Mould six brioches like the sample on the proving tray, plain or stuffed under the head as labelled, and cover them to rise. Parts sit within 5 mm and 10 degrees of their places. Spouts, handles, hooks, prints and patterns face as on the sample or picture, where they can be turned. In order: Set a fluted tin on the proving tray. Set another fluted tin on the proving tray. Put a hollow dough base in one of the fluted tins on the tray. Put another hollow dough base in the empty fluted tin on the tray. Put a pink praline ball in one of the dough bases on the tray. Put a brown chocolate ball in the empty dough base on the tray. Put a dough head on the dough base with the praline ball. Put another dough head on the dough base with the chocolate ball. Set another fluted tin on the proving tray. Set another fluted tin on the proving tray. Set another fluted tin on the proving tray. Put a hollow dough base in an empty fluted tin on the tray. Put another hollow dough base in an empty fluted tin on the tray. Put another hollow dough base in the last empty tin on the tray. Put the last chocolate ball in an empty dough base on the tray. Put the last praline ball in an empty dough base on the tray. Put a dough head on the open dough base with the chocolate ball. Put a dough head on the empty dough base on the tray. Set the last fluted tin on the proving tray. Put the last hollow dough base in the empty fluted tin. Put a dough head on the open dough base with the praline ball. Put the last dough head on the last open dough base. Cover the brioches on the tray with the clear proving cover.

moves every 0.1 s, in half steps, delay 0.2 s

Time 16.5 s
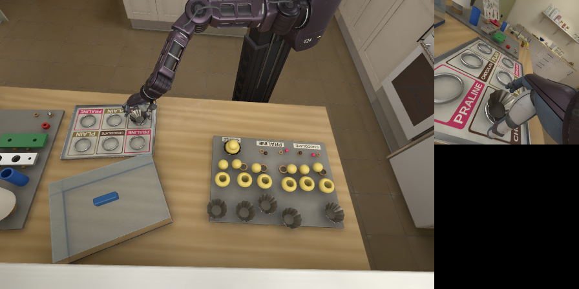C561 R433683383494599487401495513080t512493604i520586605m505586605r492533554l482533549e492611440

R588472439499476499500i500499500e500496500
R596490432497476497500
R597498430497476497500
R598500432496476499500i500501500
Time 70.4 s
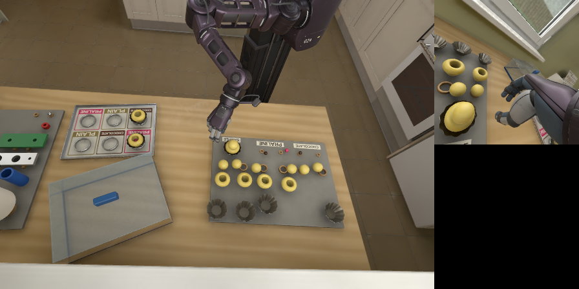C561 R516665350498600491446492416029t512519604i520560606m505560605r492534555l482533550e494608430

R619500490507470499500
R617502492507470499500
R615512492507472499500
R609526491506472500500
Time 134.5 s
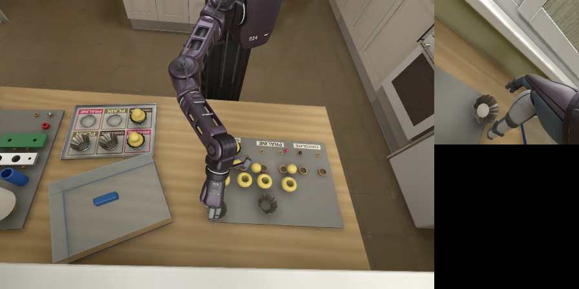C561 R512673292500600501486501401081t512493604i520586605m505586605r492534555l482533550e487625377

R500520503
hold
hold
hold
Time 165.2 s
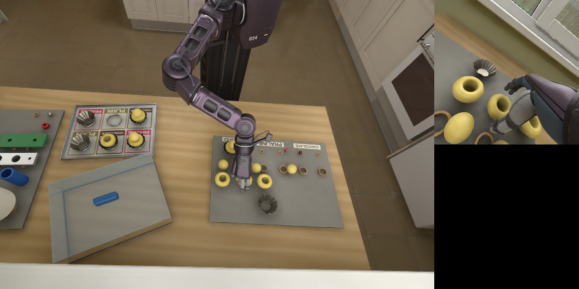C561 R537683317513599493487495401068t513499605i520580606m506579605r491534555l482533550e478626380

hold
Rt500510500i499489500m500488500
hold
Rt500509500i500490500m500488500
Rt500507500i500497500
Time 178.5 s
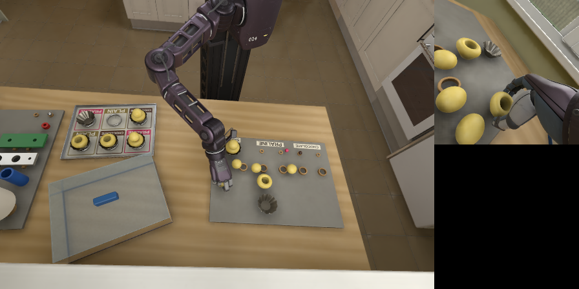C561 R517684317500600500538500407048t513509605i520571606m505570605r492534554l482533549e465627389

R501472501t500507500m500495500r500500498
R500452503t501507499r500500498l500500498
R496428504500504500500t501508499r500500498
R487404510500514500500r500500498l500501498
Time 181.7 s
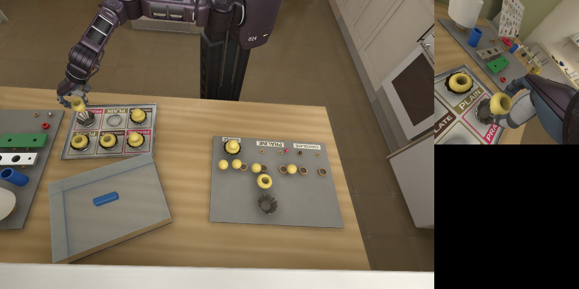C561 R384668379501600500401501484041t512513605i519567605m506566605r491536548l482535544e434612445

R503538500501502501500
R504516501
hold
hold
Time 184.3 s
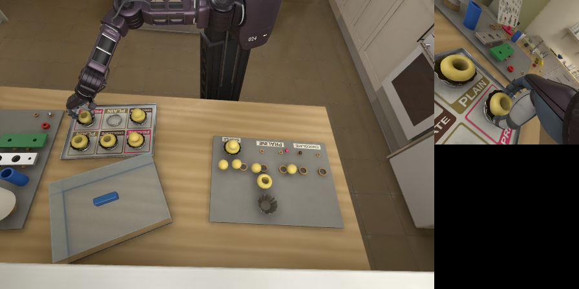C561 R383684379500600500401500487047t513509604i519569605m506569605r491536548l482535544e435615440

R503488500t500497500i500503500r500499505l501498503
R503474500i500499500m500501500r500498503l501499502e500500508
R503458500r500499503l501499502e498498510
R503452500
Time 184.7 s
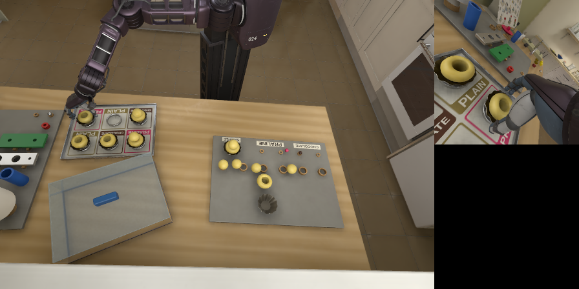C561 R383682379500600500401500488068t513499605i520581605m506580605r491535553l482533548e434615441

R503456500m500499500r500500501l500500502
R503474500l500500501
R503488500
hold
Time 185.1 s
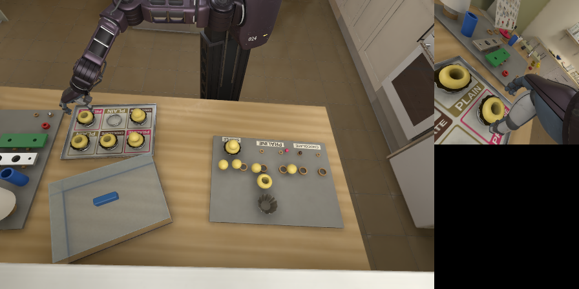C561 R383674379500600500401500488067t513500605i519579605m506579605r491534555l482533550e434613443

hold
hold
R513474493500496500500t500512500i500489500m500488500
R528452483500492500500
R560452467500482500500t500511500i500489500m500488500
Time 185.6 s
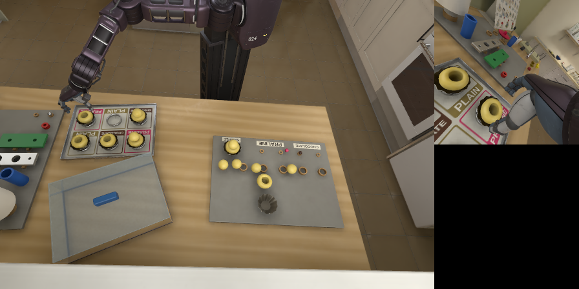C561 R383673379500600500401500487067t513500605i519579605m506579605r491534555l482533550e434613443

R587472449500474500500t500510500i500489500m500489500e500498494
R604490438500470500500t500509500i500495500m500494500e502500487
R607496435500470500500t500502500i500495500m500495500e503492475
R608498439500470500500t500503500i500497500e505486470
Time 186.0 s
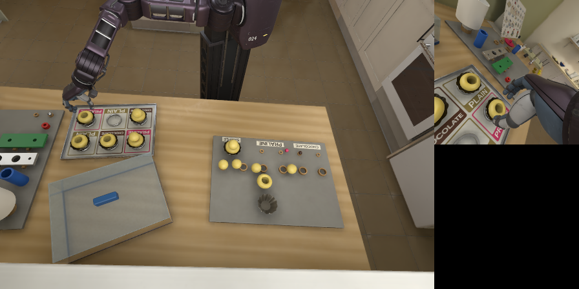C561 R396666372500600500403500474037t513514605i519564606m506563606r491534555l482533550e434611443

R611500442500468500500t500502499i500496499m500497499e505494468
R612500446500468500500t500503500i500498500m500499500
R612500446500468500500t500501500e508496459
R614500451500470497500
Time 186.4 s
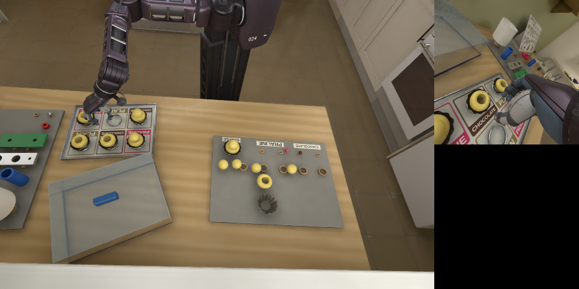C561 R417666360499600500411499455028t513518604i519560605m506559605r491534555l482533550e435609437

R617500453500468497500
R615498458500468500500
R616498459500468500500
R618500463500470500500
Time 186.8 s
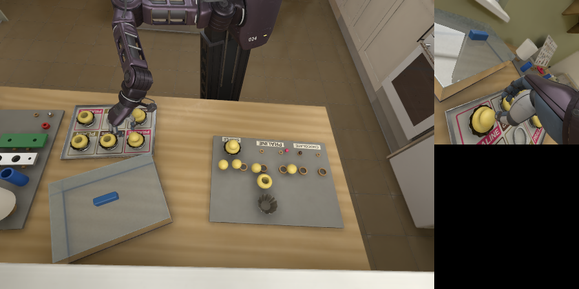C561 R439666350500600500423500437028t513519605i519560606m506559606r491534555l482533550e437610429

R618500466500470500500
R619500470500470500500
R619500473499468499500
R620498477499468499500
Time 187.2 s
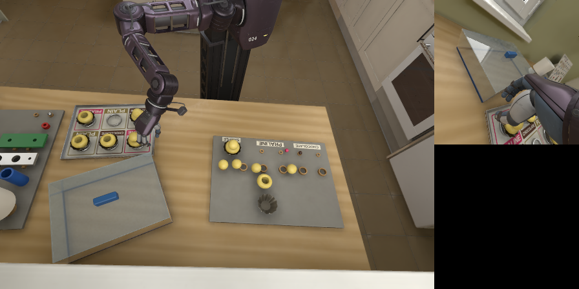C561 R462666343499600500438500422028t513519605i519560606m506559606r491534555l482533550e441614417

R618500480500470500500
R595500486501476499500
R569500491500482500500
R551498495500486500500
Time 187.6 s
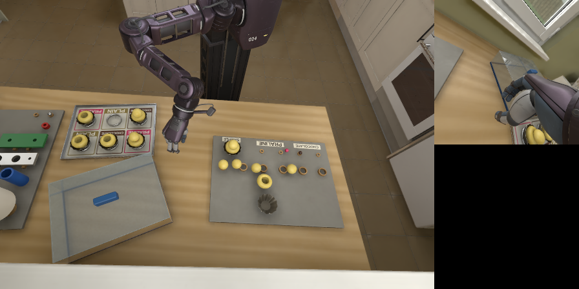C561 R485666339500600500455500411028t513519605i519560606m506559606r491534555l482533550e447619406

R548498498500488500500
R554498498500488500500
R579498495500482500500
R603498494500474500500
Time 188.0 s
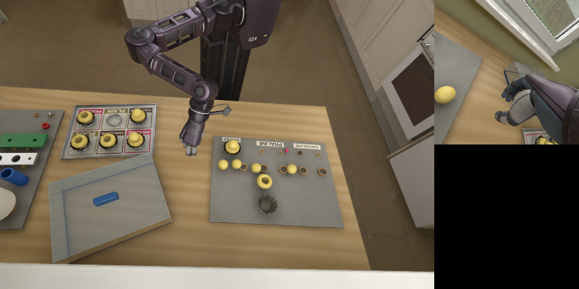C561 R495666337500600500464500407028t513519605i519560606m506559606r491534555l482533550e451619401

R619500496500470500500
R624500499500468500500
R623500503500468500500
R623498506499470499500
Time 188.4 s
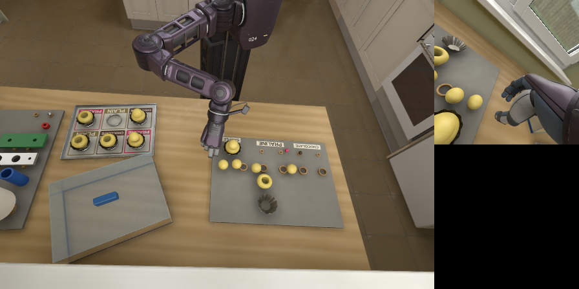C561 R515666336500600500481500402028t513519605i519560606m506559606r491534555l482533550e461619390

R623498509499470499500
R623498511500468500500
R621500516500468500500
R620500517500470500500
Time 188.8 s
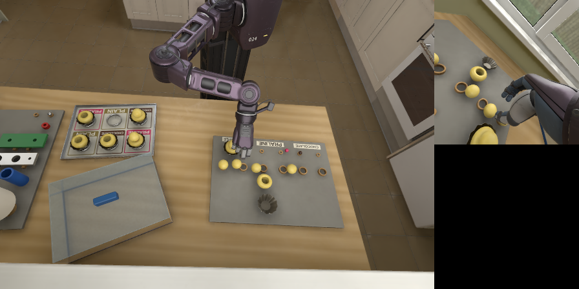C561 R540666337500600500502500400028t513519605i519560606m506559606r491534555l482533550e476620381

R620498520499470499500
R623498523499468499500
R620498526499468499500
R620500528501468499500
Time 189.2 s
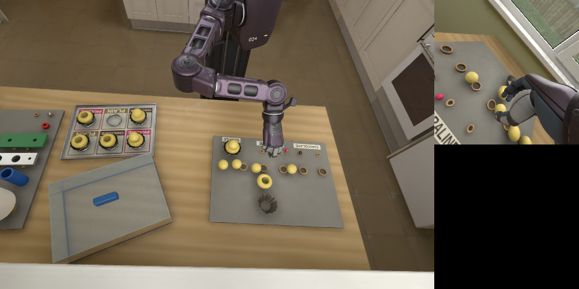C561 R563666341499600500523500403028t513519605i519560606m506559606r491534555l482533550e493621375

R617508528500470500500
R611520528500470500500
R583546522499478499500
R551566515
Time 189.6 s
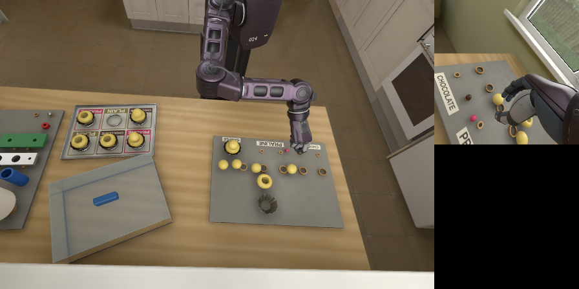C561 R586667346499600500543500410028t513519605i519560606m506559606r491534555l482533550e511623372

R521568507499496499500e533448499
R507552504
R496524499
hold
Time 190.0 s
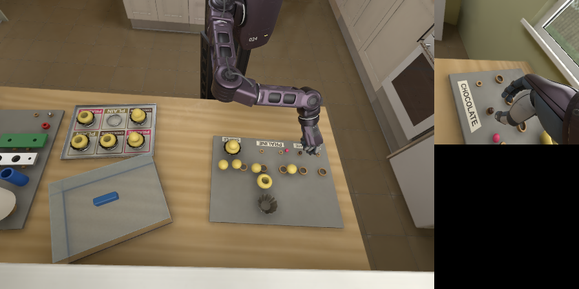C561 R596678348500600500550500414028t513519605i519560606m506559606r491534555l482533550e517623373

hold
hold
hold
hold
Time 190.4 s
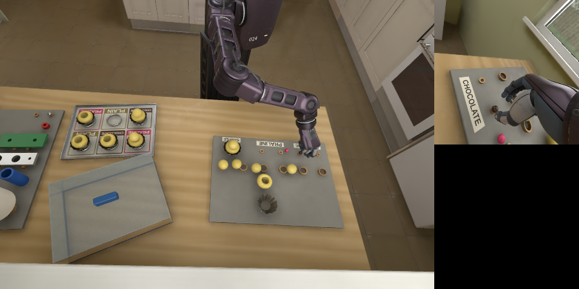C561 R596681348500600500550500413028t513519605i519560606m506559606r491534555l482533550e518619372

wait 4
R499498504
hold
hold
hold
R501516501
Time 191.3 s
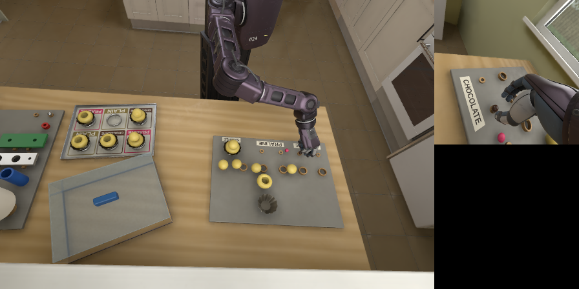C561 R595681348500600500550500413028t513519605i519560606m506559606r491534555l482533550e518619372

R501532501e517488500
R501540504
R501530504
R500520503
hold
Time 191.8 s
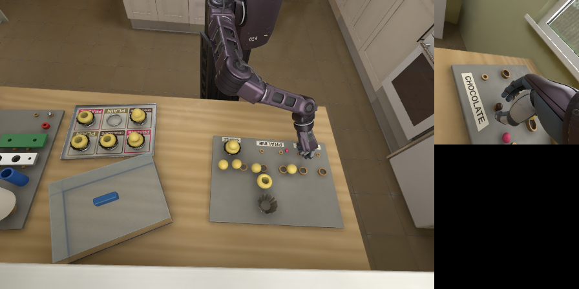C561 R596687348500600500550500413028t513519605i519560606m506559606r491534555l482533550e520619373

hold
hold
Rt500505500i500494500m500494500
hold
Rt500505500i500494500m500494500
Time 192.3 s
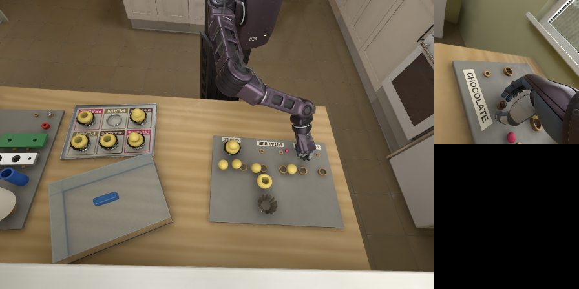C561 R595688348500600500550500413028t513519605i519560606m506559606r491534555l482533550e520619373

Rt500505500i500494500m500494500
Rt500504500i500494500m500494500
Rt500505500
Rt500505500
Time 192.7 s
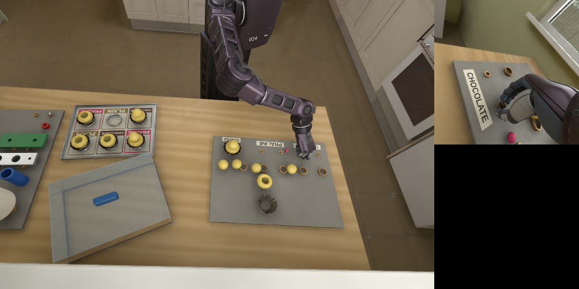C561 R595688348500600500550500413014t513525605i520552606m506551606r491534555l482533550e520619373

Rt500505498i500497498m499497498
R500494503t500507497i500496498m499496497r500500498l500500498
R500468503l501500498
R500434503500502500500t501508498i499495499m500494498r500500497
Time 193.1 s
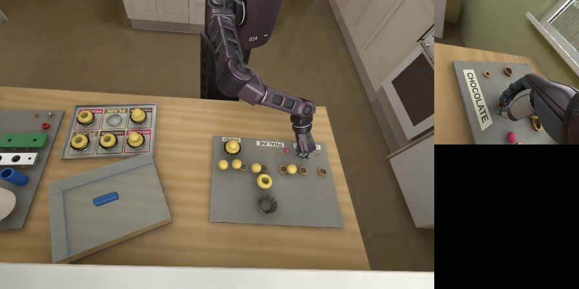C561 R595688348500600500550500413010t513527605i520549605m505549606r491534555l482533550e520619373

R489406500500506500500m500495499l501500498
R472400497500512500500i499495499r500500498
R441418488500520500500
R411446481501526501500m500496499r500500498l500500498
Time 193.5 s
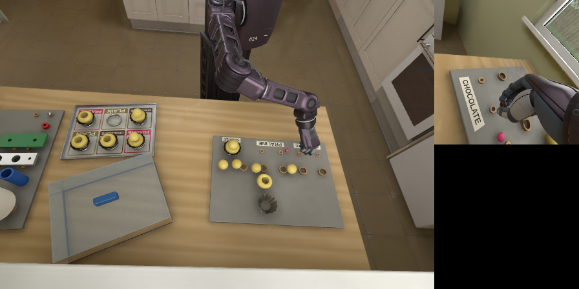C561 R594675348500600500548500412008t513527604i520548605m505548605r491534552l482533547e516610373

R391474477501530501500
R386488477500530500500
R383498477500530500500
R383500477501528501500e413498520
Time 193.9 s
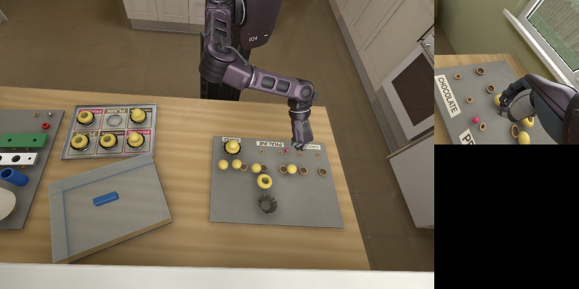C561 R576666344500600500531500405008t513527604i520548606m505548606r492533550l482533545e500606374

R384500482500528503500
R384498484499528501500
R381498487500530500500
R380500489500530500500
